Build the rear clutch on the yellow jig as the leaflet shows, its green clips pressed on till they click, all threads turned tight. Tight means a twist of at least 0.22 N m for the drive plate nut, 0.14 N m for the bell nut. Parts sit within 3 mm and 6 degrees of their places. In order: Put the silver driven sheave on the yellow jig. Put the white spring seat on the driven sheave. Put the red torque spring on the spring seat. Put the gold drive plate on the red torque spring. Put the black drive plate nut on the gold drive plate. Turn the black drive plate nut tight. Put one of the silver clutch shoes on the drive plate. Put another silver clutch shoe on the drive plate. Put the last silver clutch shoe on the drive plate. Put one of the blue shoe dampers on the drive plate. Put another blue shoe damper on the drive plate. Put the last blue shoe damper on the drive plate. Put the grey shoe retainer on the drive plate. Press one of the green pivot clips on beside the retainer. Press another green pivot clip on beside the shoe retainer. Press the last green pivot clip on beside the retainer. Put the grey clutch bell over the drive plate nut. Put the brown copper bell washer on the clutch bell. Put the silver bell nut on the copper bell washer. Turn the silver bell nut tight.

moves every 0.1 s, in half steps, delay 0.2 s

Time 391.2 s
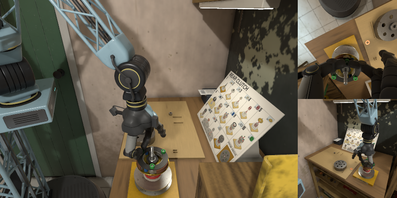C527 R491610368502600503548497588007t500483658i530600673m500513660r470604672e416452380

hold
R500500500
hold
Rt500505498i500502499m500492496r500502499
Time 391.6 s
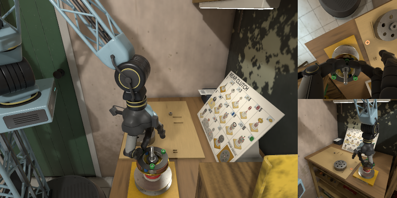C527 R491610368502600503548497588007t500483658i530600673m500513660r470600673e416452380

R500504500t500509495i500503499m500485491r500504498
R500510500t500514492i500501500m500478486r500501500
R500512500t500514491i500497502m500477485r500497502
R500516500i500494503r500494503
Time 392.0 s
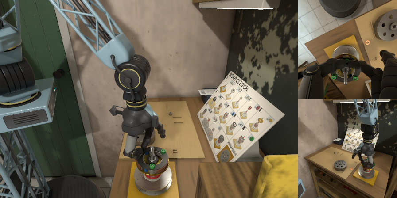C527 R491610368502600503548497588007t500483658i530603672m500513660r470603672e416452380

Rt500514492
Rt500515491i500496502m500477486r500496502
hold
hold
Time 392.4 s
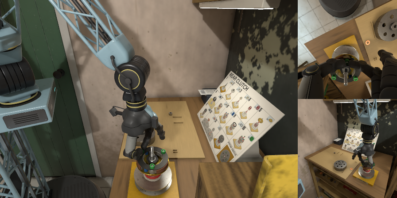C527 R491610368502600503548497588007t500483657i530596676m500513659r470596676e416452380

R500506500
R500500500
R500496500
R500492500
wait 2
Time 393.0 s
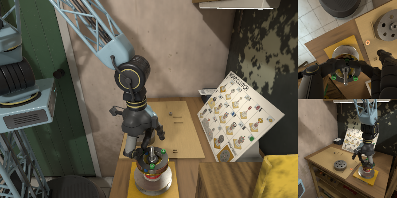C527 R491610368502600503548497588006t500484658i530596676m500513660r470595676e416452380

hold
hold
hold
R500500500
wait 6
Ri500499500m500477483r500499500
Rt500510493m500483489
R500496500t500503498i500501500m500495497r500501500
R500494500t500499500i500501500m500501500r500501500
hold
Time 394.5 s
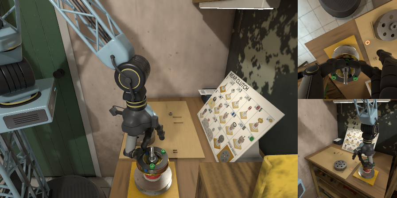C527 R491610368502600503548497588006t500483659i530595676m500513661r470595676e416452380

Rt500498500
Rt500497500i500507497m500503500r500507497
R500498500t500496500i500516491m500505500r500517490
R500486500t500498500i500521487r500517490
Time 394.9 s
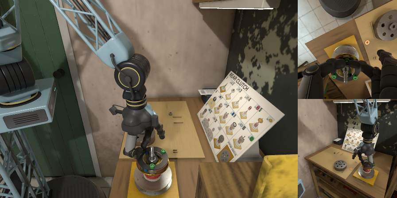C527 R491609368502600503548497588009t500482658i530598675m500514661r470597675e415452380

R500472500i500518487m500502499r500515490
R500456500r500513490
R498446500i500505496r500510492
R500446500i500507494r500507494
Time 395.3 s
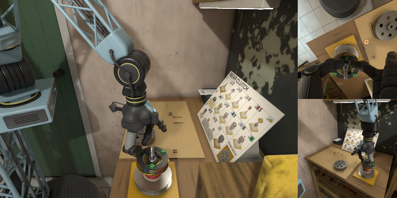C527 R491604368502600503548497588015t500480658i530617663m500518660r470617663e412449382

R500454500
R502468500
R500480500i500503497r500501499
hold
